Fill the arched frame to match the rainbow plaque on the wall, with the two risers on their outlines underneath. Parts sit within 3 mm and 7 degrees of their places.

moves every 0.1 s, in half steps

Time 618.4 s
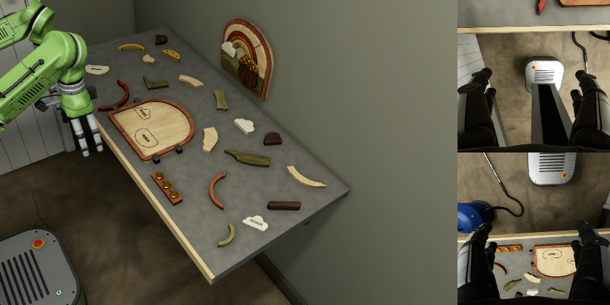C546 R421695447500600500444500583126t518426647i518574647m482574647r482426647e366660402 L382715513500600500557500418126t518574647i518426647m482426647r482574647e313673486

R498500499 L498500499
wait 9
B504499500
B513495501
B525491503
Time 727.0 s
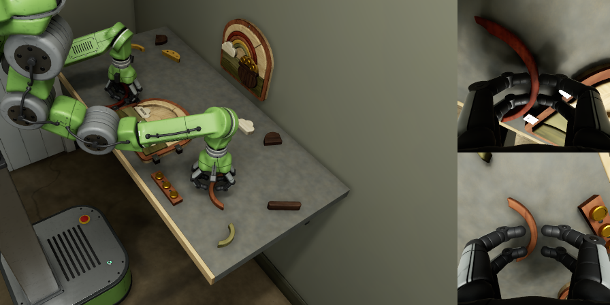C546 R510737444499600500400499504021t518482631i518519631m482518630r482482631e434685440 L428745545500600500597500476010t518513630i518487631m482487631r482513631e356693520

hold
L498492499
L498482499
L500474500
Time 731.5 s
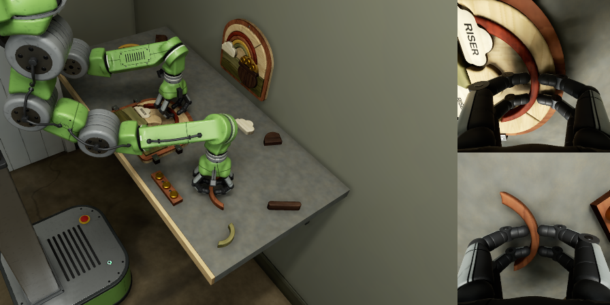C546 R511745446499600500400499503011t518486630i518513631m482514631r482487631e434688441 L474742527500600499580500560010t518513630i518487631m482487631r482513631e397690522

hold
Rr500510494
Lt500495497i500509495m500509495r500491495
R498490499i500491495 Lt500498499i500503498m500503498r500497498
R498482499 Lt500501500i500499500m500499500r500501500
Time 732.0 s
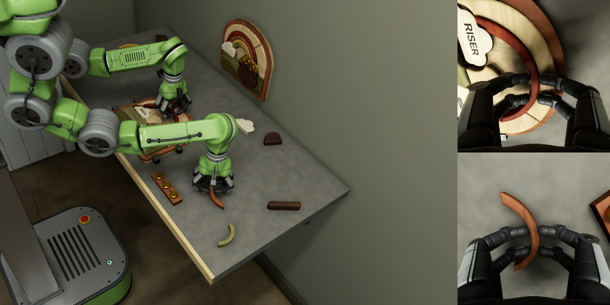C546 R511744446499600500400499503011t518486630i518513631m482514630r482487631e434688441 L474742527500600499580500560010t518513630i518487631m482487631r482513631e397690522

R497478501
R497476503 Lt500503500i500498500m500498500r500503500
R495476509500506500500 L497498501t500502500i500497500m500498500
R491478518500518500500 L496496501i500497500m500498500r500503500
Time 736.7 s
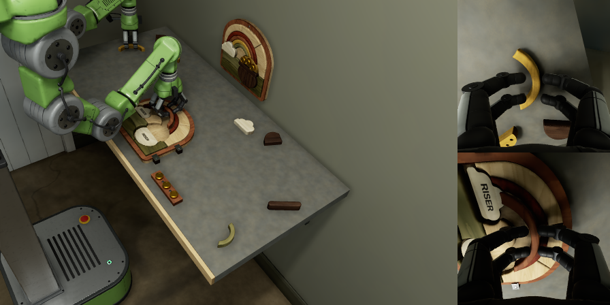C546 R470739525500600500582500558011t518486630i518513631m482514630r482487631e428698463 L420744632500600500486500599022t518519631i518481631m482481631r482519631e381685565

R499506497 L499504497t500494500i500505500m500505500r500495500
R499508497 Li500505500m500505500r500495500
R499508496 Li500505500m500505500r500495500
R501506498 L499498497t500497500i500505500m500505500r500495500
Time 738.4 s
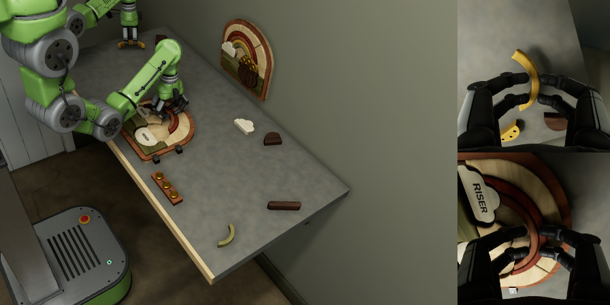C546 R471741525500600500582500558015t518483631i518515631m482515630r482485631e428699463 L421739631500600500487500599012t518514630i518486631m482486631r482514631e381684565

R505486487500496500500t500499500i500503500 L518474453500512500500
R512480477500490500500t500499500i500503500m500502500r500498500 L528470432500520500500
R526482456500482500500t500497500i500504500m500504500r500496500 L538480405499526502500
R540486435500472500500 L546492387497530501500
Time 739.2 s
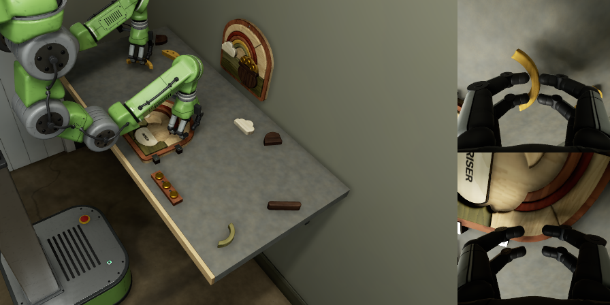C546 R488737497500600501549499587024t518480631i518520631m482520631r482480631e429696453 L439734589500600501527499596012t518514630i518486631m482486631r482514631e381690543

R557500386498450499500 L549500384498532499500
R554498388498450499500 L547500383497532501500
R553498385498450499500 L547498383497534501500
R552500383499450497500 L549498384498532499500
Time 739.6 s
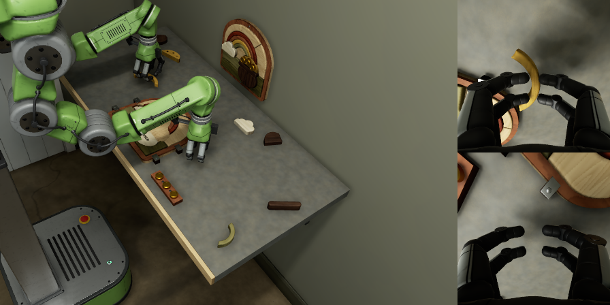C546 R500737473499600501513499599024t518480631i518520631m482520631r482480631e430694447 L449734564500600500550500587012t518514630i518486631m482486631r482514631e382691533

R550500382499450497500 L549500384498532499500
R546500382498450499500 L547500383498532499500
R544498382498450499500 L547500385498532499500
R542498381496450499500 L546498387498532499500
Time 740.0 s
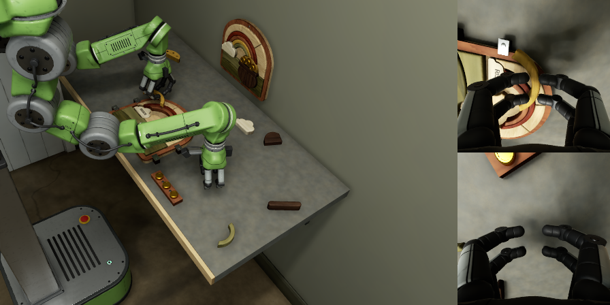C546 R510737447499600502476498597024t518480631i518520631m482520631r482480631e434691442 L460734539499600501569500572012t518514630i518486631m482486631r482514631e386691526

R540498380497452497500 L541498400498528499500
R536500379498450499500 L533500418499522497500
R534498378498450499500 L522506444499516497500
R533496382499452497500 L512512466498510499500
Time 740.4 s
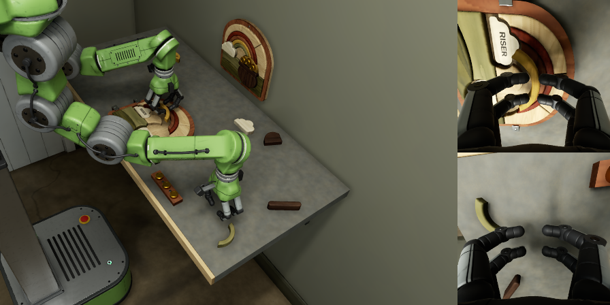C546 R518738421499600501443498582024t518480631i518520631m482520631r482480631e442687435 L467735523500600500579500561012t518514630i518486631m482486631r482514631e391690520

R526498397499456497500 L505510487498504499500
R520502414498464499500 L499502497
R515512440498476499500
R509518463496484499500
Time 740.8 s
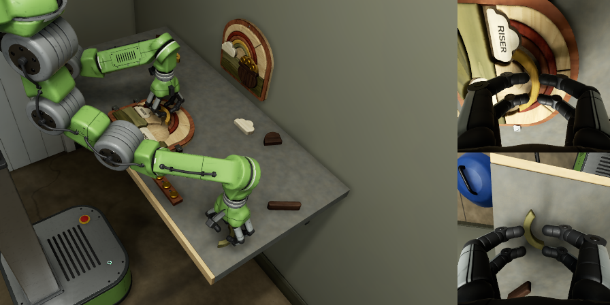C546 R522740404499600501425498566024t518480631i518520631m482520631r482480631e449684428 L467736522500600500580500560012t518514630i518486631m482486631r482514631e392691520

R502514484
hold
hold
R497498501501500498500
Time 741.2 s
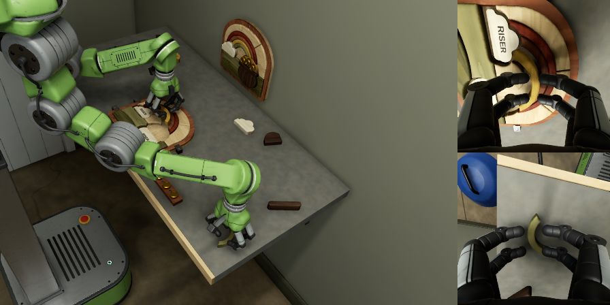C546 R523741403499600500424499565024t518480631i518520631m482520631r482480631e450684427 L467736522500600500580500560012t518514630i518486631m482486631r482514631e392691520

hold
hold
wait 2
R497496503 L497500501
L495500502
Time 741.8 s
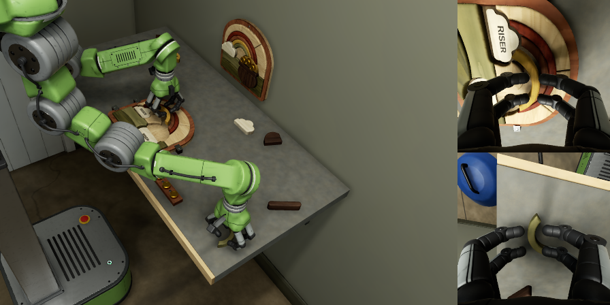C546 R523741403500600500424499565024t518480631i518520631m482520631r482480631e450685427 L468737522500600500580500560012t518514630i518486631m482486631r482514631e392691520

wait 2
L497498501
hold
L497500501
R497502501 L497504501500502500500
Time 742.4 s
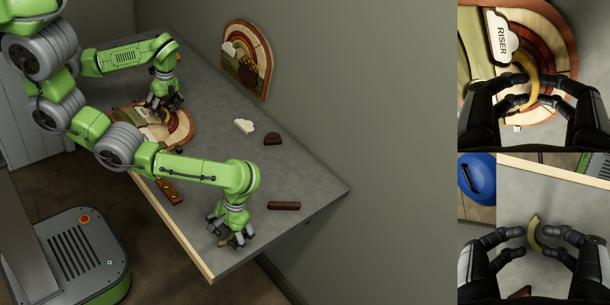C546 R523741403500600500424499565024t518480631i518520631m482520631r482480631e450685427 L467737522500600500580500560012t518514630i518486631m482486631r482514631e392691520

R497506501 L497506501
R497508501 L496508499
R497510501500498500500 L496508499
R497510501 L498508499
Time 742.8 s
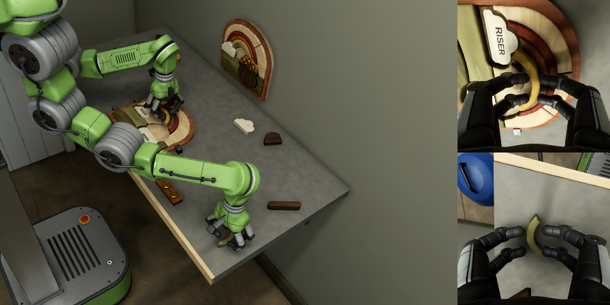C546 R523743404499600501423499564024t518480631i518520631m482520631r482480631e450685427 L467739522500600500580500560012t518514630i518486631m482486631r482514631e391692520

R497508501t500504500i500497500m500498500r500503500 L497508501
R498504499t500507500i500495500m500495500r500506500 L497508501
Ri500495500 L497508501
Ri500495500m500495500r500506500 L499506502
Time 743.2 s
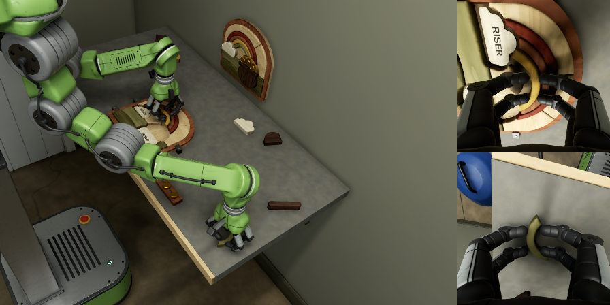C546 R523745404499600501423499564016t518485631i518517631m482517631r482483631e450686427 L467740522500600500580500560012t518514630i518486631m482486631r482514631e391692520

Rt500498500i500499500m500499500r500506500 L501502504
Rm500500499r500506499 L501500503
Rt500501498i500495497m500496498r500504497
Rt500504497i500491495m500491496r500508495
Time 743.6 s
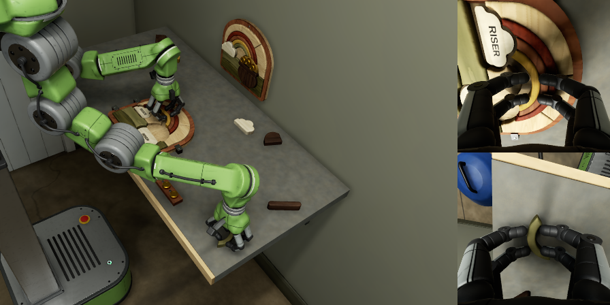C546 R523745403500600501423499564016t518484631i518516632m482517631r482487632e450686427 L468741523500600500580500560012t518514630i518486631m482486631r482514631e392692520

Rt500507496i500487493m500487494r500511493
R497498501i500488494m500488494 L497500501
hold
Lt500495498i500510495m500510495r500491496
R497490501 Lt500498499i500504498m500504498r500496498
R497482501 Lt500501500i500499500m500499500r500501500
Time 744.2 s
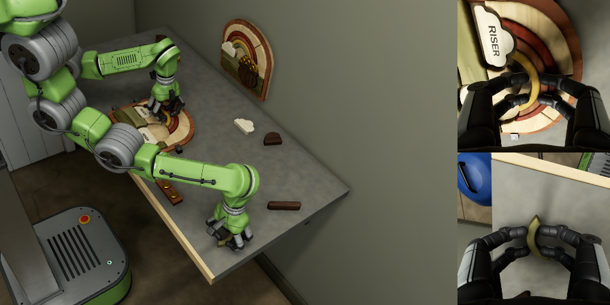C546 R523744404499600501423499564014t518485630i518515631m482516631r482486631e450686427 L468741523500600500580500560012t518514630i518486631m482486631r482514631e392692520

R498476499
R497474501 Lt500503500i500498500m500498500r500503500
R495476509500498500500 L497498501i500497500m500497500
R493478521500496500500 L497494501
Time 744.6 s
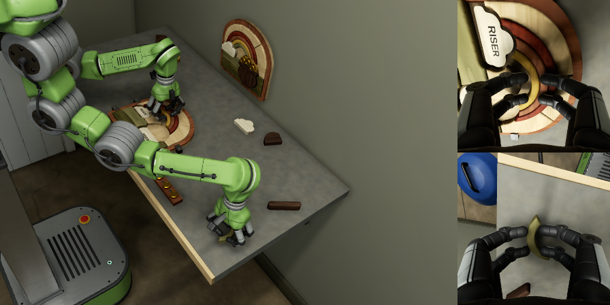C546 R523739404500600500423499564014t518485630i518515631m482516631r482486631e449684427 L468741523500600500580500560016t518516630i518484631m482484631r482515631e392692520

R487476544500488500500 L495488509500498500500r500503500
R482472568500482500500 L494480523500496500500t500501500i500498500m500498500
R475480595500476500500 L489480549500494500500t500507501i500493500m500493500r500507500
R469490612500470500500 L487486574500492500500t500510501i500490500m500490500r500510500
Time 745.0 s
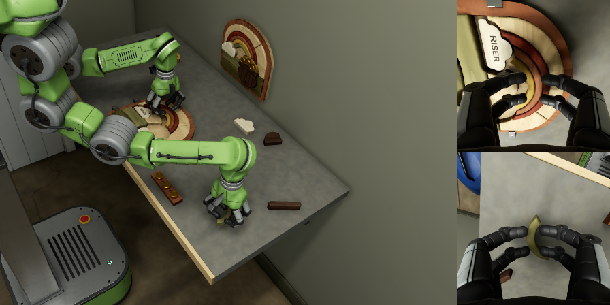C546 R520735415500600500417500556014t518485630i518515631m482516631r482486631e445684433 L468738526500600500579500561019t518517630i518482631m482482631r482518631e392691522

R464498621499468502500 L483492602500488500500i500492499m500492499
R464500621501468503500 L482496623500484500500
R462500620502468501500 L481498633501482498500
R460498620502468501500 L479498632501484498500i500499500m500499500
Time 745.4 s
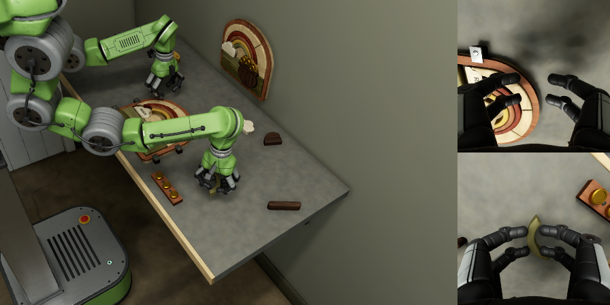C546 R512734444500600499405500532014t518485630i518515631m482516631r482486631e437686441 L464737553500600499571501570038t518527631i518473630m482473630r482527631e391690531

R456498618502468501500 L479498632502484501500
R453498617502468501500 L479498632502482501500
R449500616502468501500 L481498633503484499500
R447500615502466501500 L479498632503484499500
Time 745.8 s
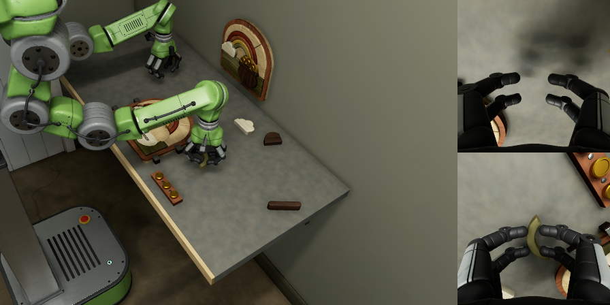C546 R502734470500600499400500508014t518485630i518515631m482516631r482486631e431687446 L460737582500600499562501578038t518527631i518473631m482473631r482527631e394687543

R444498612502466501500 L482498617502484501500
R438500610502468501500 L485498597502488501500
R433500606502468501500e488496521 L489498568503492499500
R428500602504468501500e490492522 L492498540503494499500
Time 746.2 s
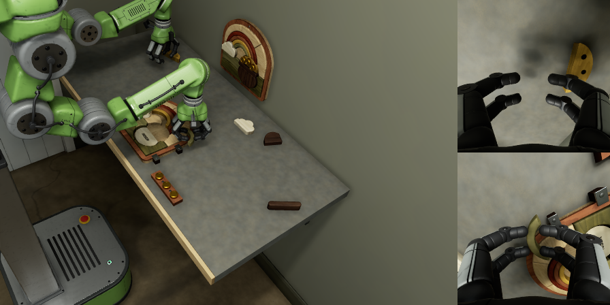C546 R490734494500600499401500483014t518485630i518515631m482516631r482486631e428687450 L457737604500600499555501584038t518527631i518473631m482473631r482527631e397681555

R421498597504468501500e490496524 L496498518
R417498592502468501500
R423498575502472501500
R431500558502478501500
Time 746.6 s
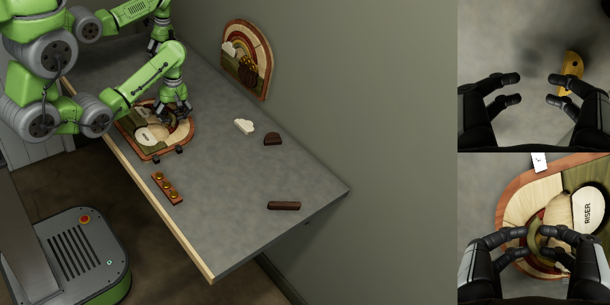C546 R473734513500600499408500461014t518485630i518515631m482516631r482486631e425686455 L456737606500600500554500584038t518527631i518473631m482473631r482527631e398680556

R448508539501484503500 L499498497
R467514522501490503500
R484510509502494501500
R495502502
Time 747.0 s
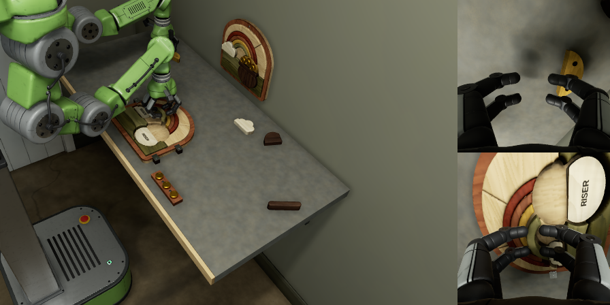C546 R465736519500600499412499453014t518485630i518515631m482516631r482486631e423687456 L456737606500600500554500584038t518527631i518473631m482473631r482527631e398680556

R499500497502500501500
hold
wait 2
L499498497
R499500496 L499498496
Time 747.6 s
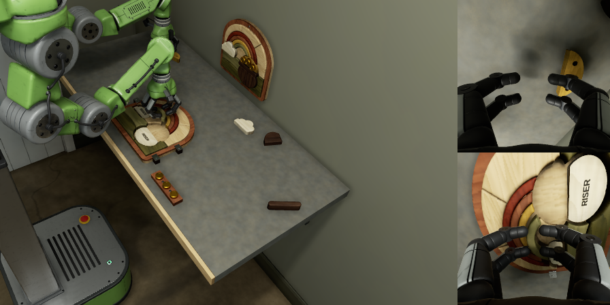C546 R465737519499600500412499453014t518485630i518515631m482516631r482486631e423687456 L456737606500600500554500584038t518527631i518473631m482473631r482527631e398680556

hold
hold
hold
R501500498
R501504498
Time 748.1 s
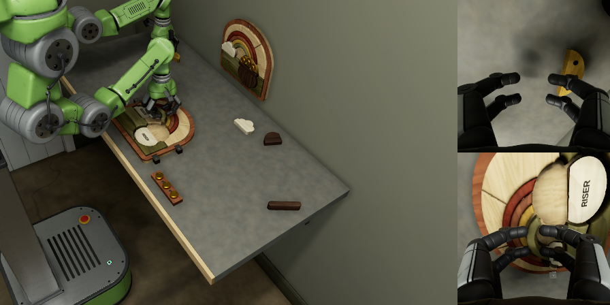C546 R465737519499600500412499453014t518485630i518515631m482516631r482486631e423688456 L457737606500600500554500584038t518527631i518473631m482473631r482527631e398681556

R498506499
R498506499
R500506500
R502504501
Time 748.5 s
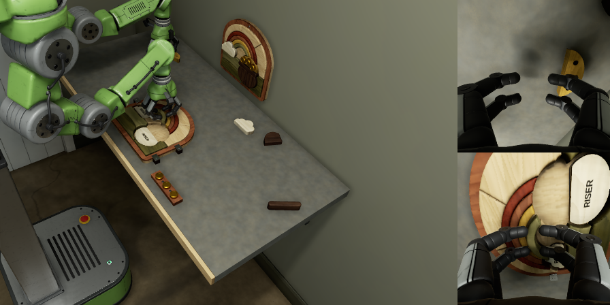C546 R465738519499600500412499453014t518485630i518515631m482516631r482486631e423688456 L457737606500600500554500584038t518527631i518473631m482473631r482527631e398681556

R502504501
R501506498
R499510497
R499510497
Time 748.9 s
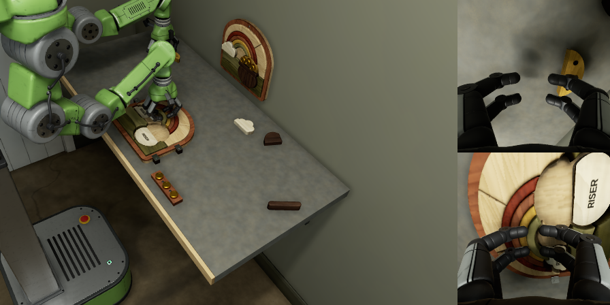C546 R465740519499600500412499453014t518485630i518515631m482516631r482486631e423689456 L457737606500600500554500584038t518527631i518473631m482473631r482527631e398681556

R498508499
hold
hold
hold
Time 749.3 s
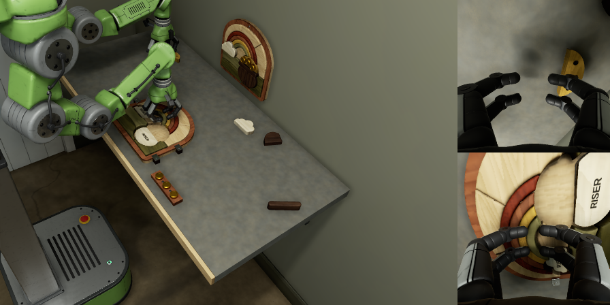C546 R465741519500600500412500453014t518485630i518515631m482516631r482486631e423689456 L457737606500600500554500584038t518527631i518473631m482473631r482527631e398681556

R499500497t500505497i500490494m500490495r500510494 L489496507
Rt500502499i500496498m500496498r500504498 L478494514
Rt500499500i500501500m500501500r500499500 L471494517
L471498517
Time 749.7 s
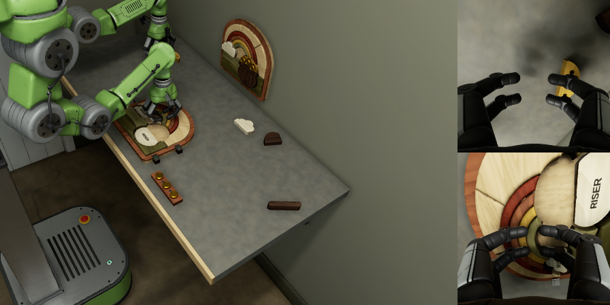C546 R465741519499600500412500453015t518485630i518516631m482517631r482486631e423689456 L452737609500600500554500584038t518527631i518473631m482473631r482527631e396681557

Rt500498500i500502500m500502500r500498500 L481498510
R501496498t500497500i500503500m500503500r500497500
R508488496t500498500m500502500
R520480492t500498500i500502500r500496500
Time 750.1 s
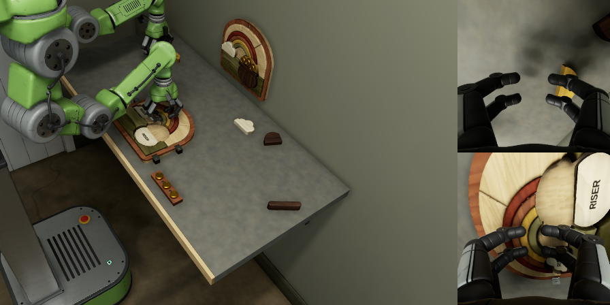C546 R467740519499600500412499453020t518482630i518518631m482519631r482483631e423689456 L451737610500600500554500584038t518527631i518473631m482473631r482527631e394681557

R541478487500496500500t500494501i500507500m500506500r500492500
R563480484500494500500t500488501i500512500m500511500r500487500
R586488479500494500500t500486502i500514501m500513501r500486501
R603496473500494500500
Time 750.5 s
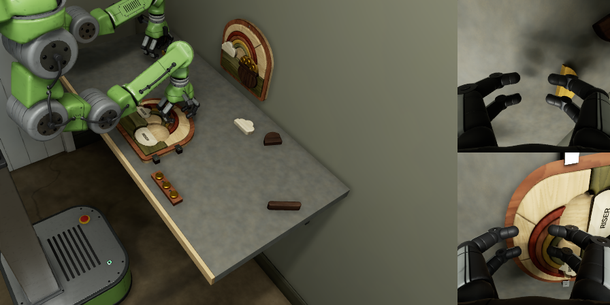C546 R482737515499600500414499450044t518470632i518530632m482529631r482470632e429686459 L451737610500600500554500584038t518527631i518473631m482473631r482527631e394681557

R610500471499492497500
R610498471499492497500
R610498471501492498500
R608498470501492498500
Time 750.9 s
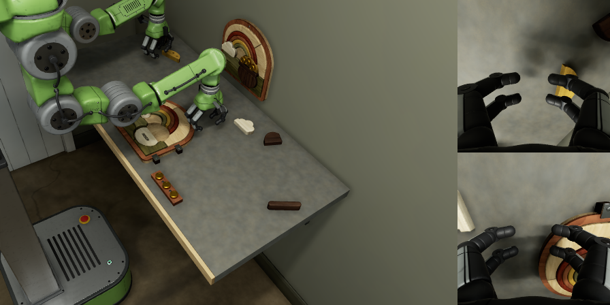C546 R506737509498600500417498444051t518467632i518533632m482533632r482467632e443682463 L451737610500600500554500584038t518527631i518473631m482473631r482527631e394681557

R594498474501492498500
R577496480
R553498487501496496500
R531498490 L496498499
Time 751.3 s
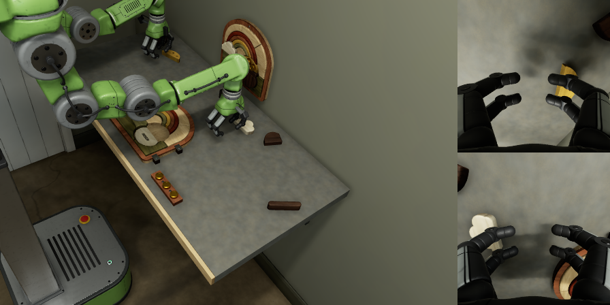C546 R521737506499600500419499441051t518467632i518533632m482533632r482467632e455677466 L451737610500600500554500584038t518527631i518473631m482473631r482527631e394681557

R513498494
hold
hold
hold
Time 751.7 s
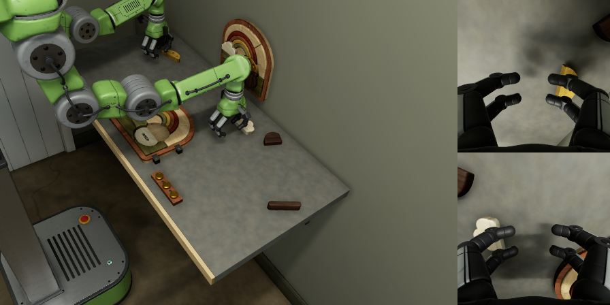C546 R523737505500600500419500441051t518467632i518533632m482533632r482467632e456677465 L451737610500600500554500584038t518527631i518473631m482473631r482527631e394681557

hold
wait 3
R497498501
hold
hold
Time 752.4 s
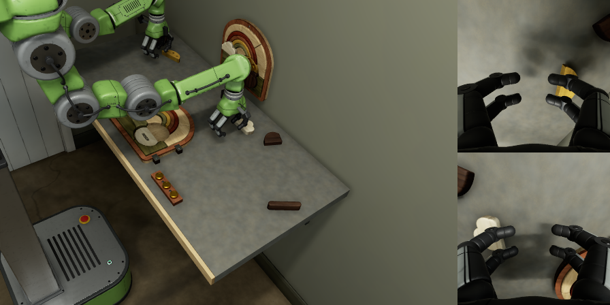C546 R522737506500600500419500441051t518467632i518533632m482533632r482467632e456677466 L451737610500600500554500584038t518527631i518473631m482473631r482527631e394681557

hold
B503500500
B512500500
B524501500
B533501500
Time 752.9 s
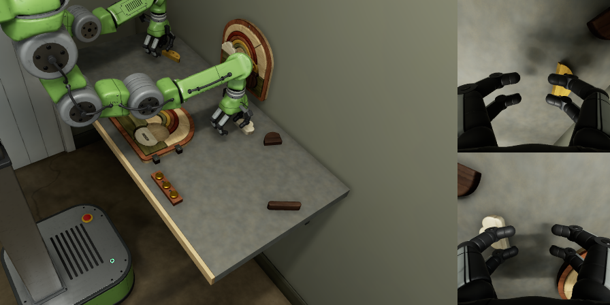C546 R525736508500600500419501441051t518467632i518533632m482533632r482467632e460677469 L454736612501600501554499584038t518527631i518473631m482473631r482527631e398681561

R507506505 B537500500
B535500499
B527500499
R490492492500500500500 B514500500
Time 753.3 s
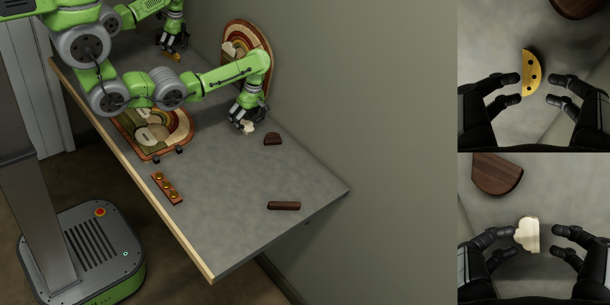C546 R540738518499600499419499441051t518467632i518533632m482533632r482467632e472677477 L468738623500600500554501584038t518527631i518473631m482473631r482527631e410681569

hold
hold
hold
hold
